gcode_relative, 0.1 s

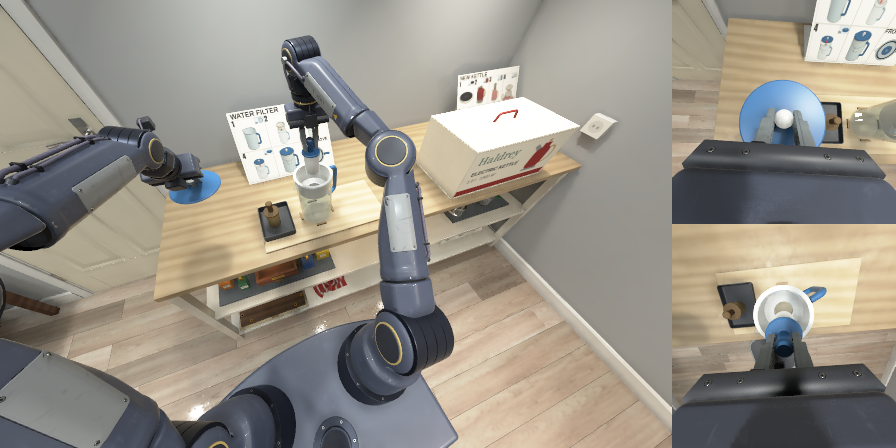R 618 -230 324, 0 0 -100, -11 -99 0, 23. L 633 114 307, 58 -9 -81, -15 -99 0, 25. Camera 41 -33 715, 55 -27 -79, -44 -90 0

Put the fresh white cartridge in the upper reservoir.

T1 G91 G1 X-0.7 Y-0.1 Z-12.0 A-0.2 B-0.4 C0.0 S0.0
T2 G91 G1 X0.0 Y0.0 Z0.0 A0.0 B0.0 C0.0 S0.0
